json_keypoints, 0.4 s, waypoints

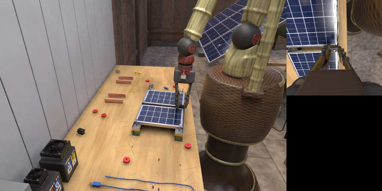R 271 245 74, 0 1 -100, -99 -16 0, 26. Base. Camera 136 1117 584, 32 -82 -47, -93 -36 -1
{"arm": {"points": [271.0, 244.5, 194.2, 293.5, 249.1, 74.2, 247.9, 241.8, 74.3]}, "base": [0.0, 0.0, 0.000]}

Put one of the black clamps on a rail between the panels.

{"arm": {"points": [271.0, 244.5, 194.5, 300.6, 249.9, 74.5, 241.0, 240.4, 74.5]}, "base": [0.2, 0.2, 0.000]}
